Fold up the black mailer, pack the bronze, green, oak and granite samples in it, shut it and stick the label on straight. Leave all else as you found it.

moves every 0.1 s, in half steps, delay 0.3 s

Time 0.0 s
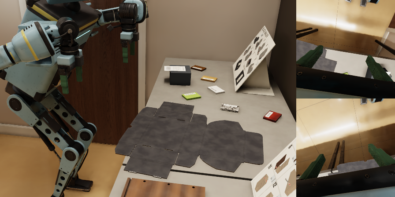C526 R428618518501600500521500598110e359592498 L474617603500600499522501598110e484575679

hold
B501499500
B502496499
B504493499
B506489498
B508485497
B510481497
B512478496
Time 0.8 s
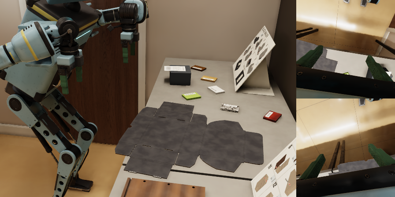C526 R428618517501600500521500598110e359592496 L475617602500600499522501598110e485575677

B514475495
B515473495
B517470495
B518468495
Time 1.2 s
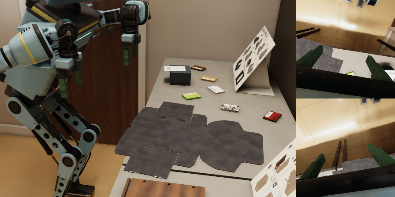C526 R429618508501600500522500597110e360592487 L477617592500600499523501597110e487575667

B519466494
B519464493
B520463493
B521462494
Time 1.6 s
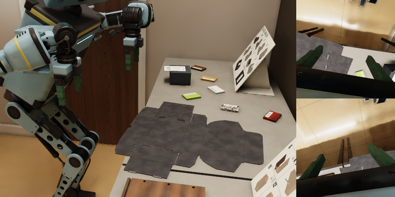C526 R432618490501600500524500597110e362592469 L481617574500600499525501597110e493575647

B521462494
B521461493
B521462493
B521462493
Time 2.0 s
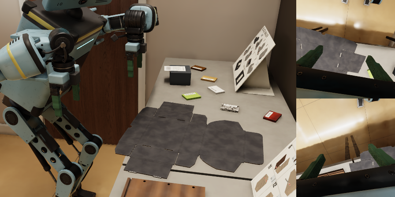C526 R433618474501600500526500597110e363592456 L484617556500600499526501596110e497575631

B520464493
B519465494
B518467494
B517469495
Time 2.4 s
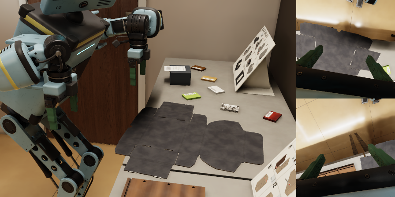C526 R435618454501600500528500596110e365592438 L487617535500600499529501596110e502575610

B516471495
B514474495
B513477495
B511480496
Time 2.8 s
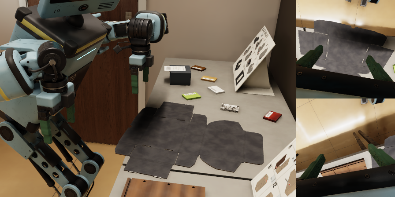C526 R436618437501600500530500595110e366592422 L490617517500600499530501595110e506575592

B509483497
B507486498
B506490499
B504494499
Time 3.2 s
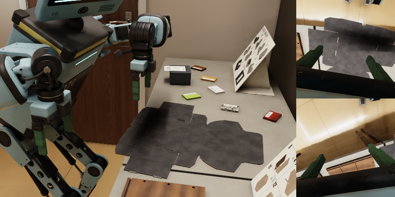C526 R437618424501600500531500595110e366592411 L492617504500600499532501595110e509575578

hold
hold
hold
hold
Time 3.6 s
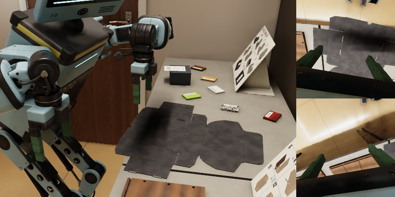C526 R437618419501600500531500595110e366592405 L493617498500600499532501595110e510575573

hold
L500498500
R500488500e504500498 L500488500e501498498
R500470500e507492495 L500470500e499492494
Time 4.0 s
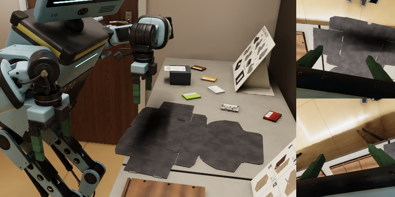C526 R437618419501600500531500595110e366592406 L492617498500600499532501595110e510575573

R500456500500500497500e509482495 L500456500500500497500e497484495
R500462500e505480497 L500460500e498480496
R499474502e503480500 L497474500e498482499
R500476500e501478498 L500476500e498480499
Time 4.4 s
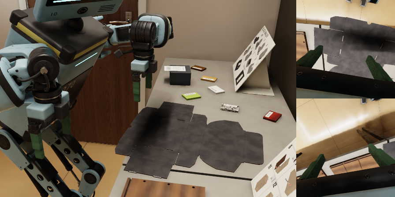C526 R437615419501600500531500595110e367591405 L493613498500600499532501595110e510575572

R500478500e500478500 L500480500e498482499
R500478500e500476500 L500480500e494484501
R500480500e500476500 L500480500e494486501
R501480498499500502500e500474500 L500482500500500503500e494488501
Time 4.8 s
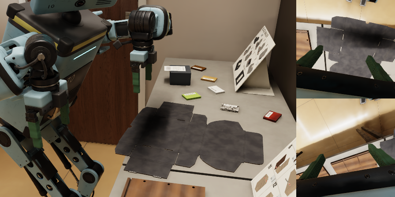C526 R437607419502600500532500595110e368585405 L493605498501600499532501595110e509569572

R501492498500500503500e497476500 L500494500e494492501
hold
hold
hold
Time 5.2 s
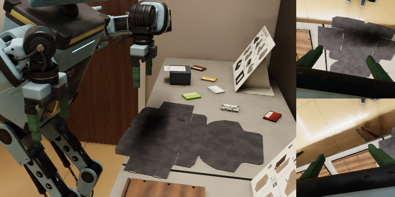C526 R437603419501600499532500595110e368581405 L492601498500600499532501595110e508567572

hold
E502501
E519507
E548517
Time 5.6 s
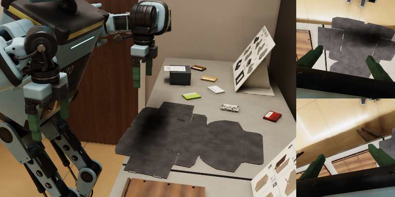C526 R437603419500600500532500595110e368579405 L493602498500600499532501595110e508567572

E579528
E600535
E603536
E584529
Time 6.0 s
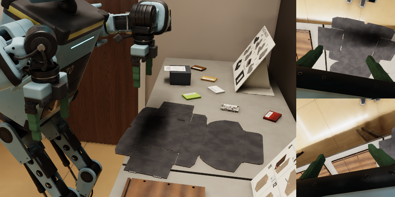C526 R437603419500600500532500595110e368579405 L492602498500600499532501595110e508567572

E552518
hold
hold
hold
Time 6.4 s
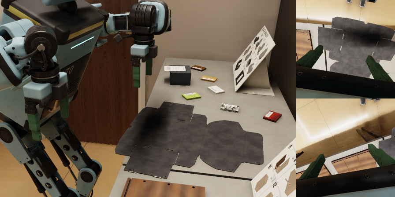C526 R437603419500600500532500595110e368579405 L493602498500600499532501595110e508567572

hold
hold
hold
L518530511494474513483e515506531
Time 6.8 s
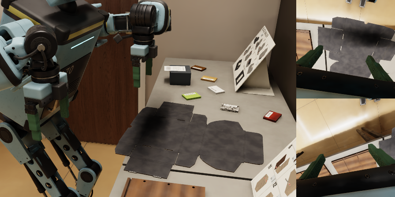C526 R437603419500600500532500595110e368579405 L492602498500600499532501595110e508567572

L536560519489446523465e528528562
L545570527486434528500
L544570525486436528471
L544570523486436526500
L543568521486436526489
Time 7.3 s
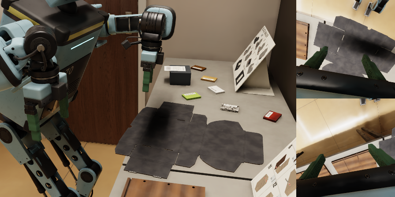C526 R437603419501600500532500595110e368580405 L497610501490599492506508599080e511569578

L543568521486436528500
L546566522486438528500
L548568522486436526500
L548568522486436526500
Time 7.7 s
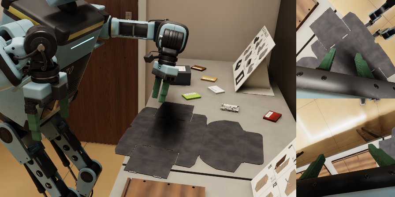C526 R437603419501600500532500595110e368580405 L507625506478594474456515589050e515584595

L548568522486436526500
L547570520488440525500
L537588515492454520500
L523596511493472511500e481546519
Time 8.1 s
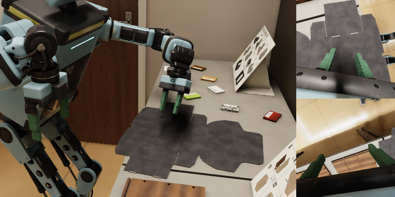C526 R437603419501600500532500595110e368580405 L518640511477585452418509556050e514597610

L510564505497486503500
hold
L500500500500500500500
hold
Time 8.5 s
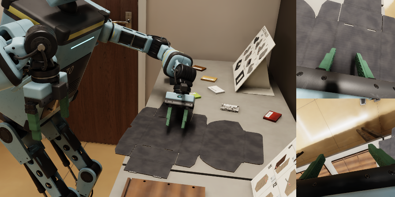C526 R437603419500600500532500595110e368579405 L525658514482579441404500529050e509609618

L500500500
hold
hold
R502502499499500498500
R504504499
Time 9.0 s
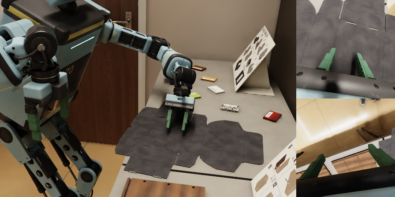C526 R437603419500600500532500595110e368579405 L525659514483579441404500528050e509610619

R505506496499498498500
R507508496499498496500
R508510493498500494500
R510512492498498494500
R514514491498498494500
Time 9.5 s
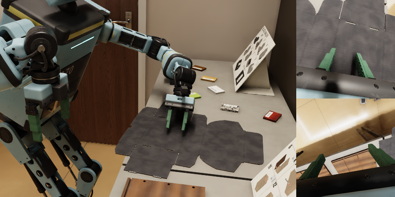C526 R438604418502600499531500595110e367580405 L525659514483579441404500528050e509610619

R515516489496498495500
R517518488496496493500
R517520488495496491500e496516501 Le500498500
R519522487496496489500e497520503
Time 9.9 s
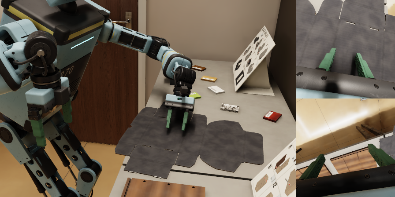C526 R440607417506600498530500595110e367580405 L525659514483579441404500528050e509610619

R523522486496494489500e492516503
R522526484494492489500e495514504
R524526483492492490500e499516503
R525528485492492488500e497518503
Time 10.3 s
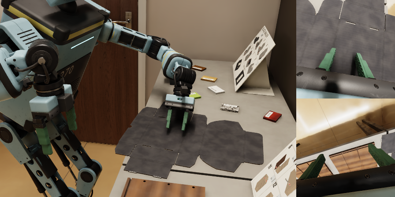C526 R444611414512599495527502596110e366583406 L525659514483579441404500528050e509609619

R527530487492490488500e497520503
R529530486491488486500e495520504
R533530485489486487500e499520503
R532532489489486487500e503524503
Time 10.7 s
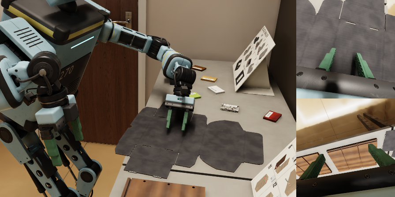C526 R449617411520598491522505598110e365586406 L525659514483579441404500528050e509609619

R537530492487484486500e503528503
R536532494487482486500e501526504
R539530497486480484500e499524504
R540530501484478484500e504528505
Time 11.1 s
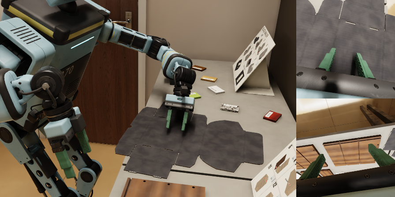C526 R456624408530594486512511599110e365591407 L525659514483579441404500528050e509609619

R544528506484476484500e508530504
R548530511484474484500e510532503
R548526517482474483500e510532505
R550522523481472481500e513532506
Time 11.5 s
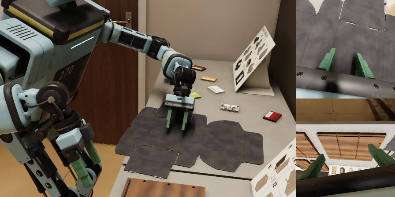C526 R465630407543588481499521598110e366596407 L525658514483579441404500528050e509609619

R551522531481468481500e515530506
R553522537480466484500e518530504
R553516545479466482500e520530504
R554512553478464478500e518528504
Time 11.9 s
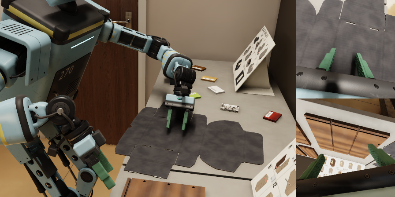C526 R475636410557579480483535592110e369602408 L525658514483579441404500528050e509609619

R555506564477462476500e525528504
R561494572476460472500e529526505
R564482584478460467500e534528505
R567460598480458458500e540528505
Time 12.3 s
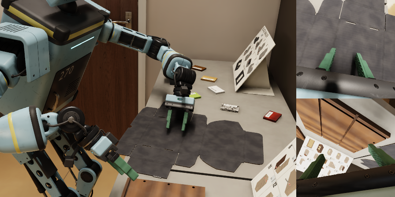C526 R487640420572568485466553578110e373609409 L525659514483579441404500528050e509610619

R569434616480456448500e549530507
R563406637484452440500e558530508
R550388652486448435500e563526510
R527380660488446434500e567522511
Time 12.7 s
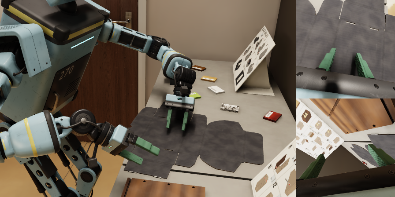C526 R501636438589546500462574555110e381615410 L525659514483579441404500528050e509609619

R500382663490442438500e570516512
R474394665486440441500e572510512
R449406667483438443500
R429428664478436448500
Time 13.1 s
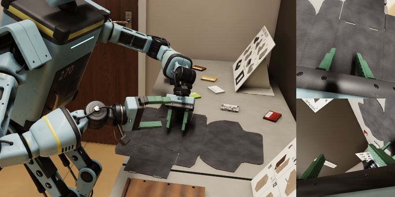C526 R512613471595503532485593534110e395621412 L525659514483579441404500528050e509609619

R414452652473434452500e577488514
R402478641468434456500e577482516
R396506624463438460500e573478517
R393526608457440462500e572472518
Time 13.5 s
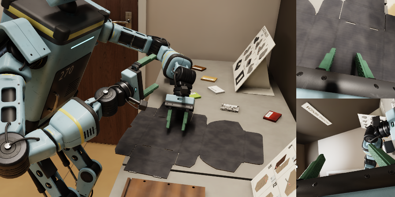C526 R502594507565476572513597521110e411622415 L525659514483579441404500528050e509609619

R398548585452444466500e570468519
R406566566449448467500e568462519
R420578544447452467500e562458521
R434586524445456468500e558454522
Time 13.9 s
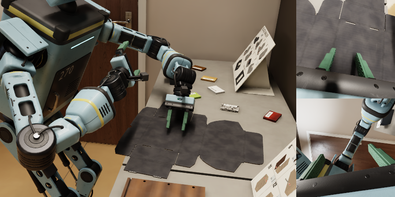C526 R480594535518487598537593506110e427617419 L525659514483579441404500528050e509609619

R449592507443462469500e556454523
R465594491443468469500e552452522
R482586477443474469500e546450522
R495580466443476469500
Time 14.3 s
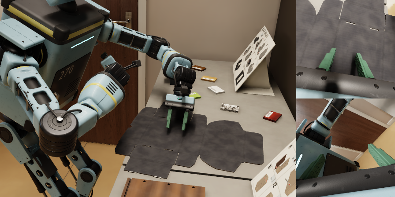C526 R462610546483526595561579489110e441609424 L525658514483579441404500528050e509609619

R507574458445480470500
R519564451448484471500
R527552449452488470500
R533542449454492471500
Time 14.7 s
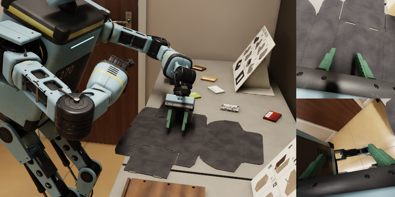C526 R457630541477568570581554475110e451598428 L525659514483579441404500528050e509609619

R538532449459494472500
R538522451461494473500
R538514451464496474500
R538508456469496477500
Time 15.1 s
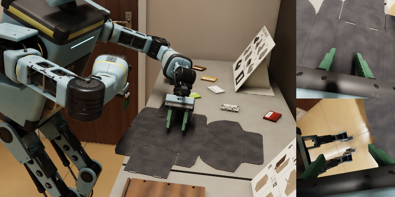C526 R462642530490592538592523469110e457588433 L525659514483579441404500528050e509609619

R535502461473498477500
R531500466476498481500
R528496471480500484500
R524496477483500487500
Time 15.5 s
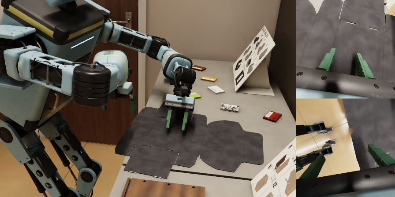C526 R471645520507599513595497469110e460581437 L525659514483579441404500528050e509609619

R520496483487500487500
R513496487490500491500
R508496491
R503498497497500499500
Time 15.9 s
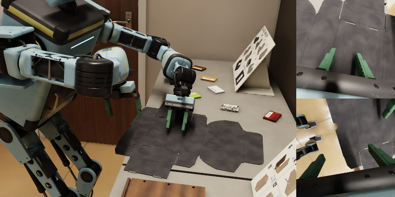C526 R477645514520598497594480472110e462576440 L525659514483579441404500528050e509609619

R502500499
hold
hold
R500504500499500498490 L500502500
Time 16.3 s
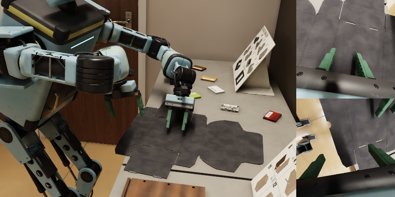C526 R479644512525597493593474473110e463575440 L525659514483579441404500528050e509609619

R504526505498500494500 L500508500
R508550510498500488486 L500514500
R510560511497498486500 L502516499
R511558509495498487500e515530525 L502516499
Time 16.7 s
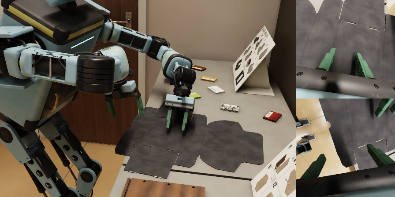C526 R480645512526596492592473473100e463575441 L525659514483579441404500528050e509609619

R514552504495500487500 L500514500
R515546501496500489500 L501514502
R516540497499500492500 L502514499
R515536495500500494497 L502516499
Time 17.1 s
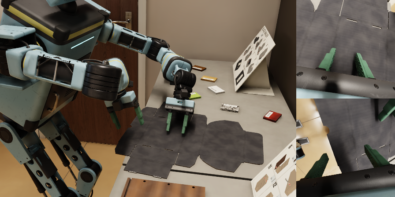C526 R482658514535593490589463474092e466582446 L525662513483579441404500528050e508611618

R509522497499500496497
R504508499
hold
hold
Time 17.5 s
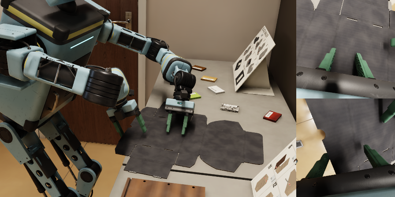C526 R485666513541591488587458475089e466588448 L525663514483578440404500528049e508612618

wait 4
R504500499
hold
hold
hold
R509496497 L502520499
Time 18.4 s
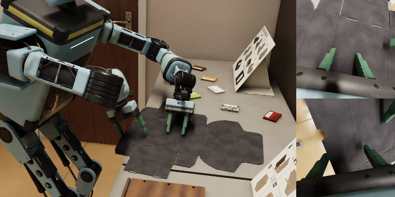C526 R485666513541590488587457475089e466589448 L525663514483578440404500528049e508612618

R517488494
R517472494 L502522499
R516458497501500502491 L500522500
R516452497503500508500
R518452496505502513500
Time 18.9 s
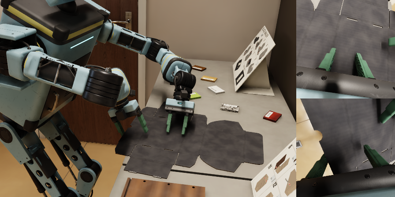C526 R486665513541591488587458475089e466588447 L525663514483578440404500528050e508612618

R512468498504502511500e495470487
hold
hold
hold
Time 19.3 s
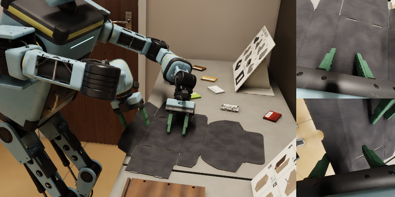C526 R489656512535593489590464474081e465581445 L526663513483578440404501528049e508612618

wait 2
R521488493503500509484
R534478488508498516469
R538482487514500510500
R532496487520500502480
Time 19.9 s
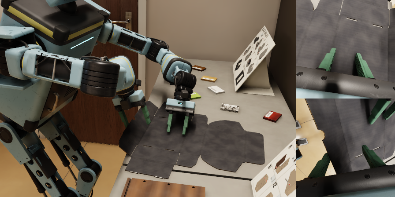C526 R489654512533594490590466474081e465579444 L526663513483578440404501528049e508612618

R530504488528500503500 L498520501
R528506490536498507490 L500520500
R527502491544494517500 L502520499
R527494493548490524500
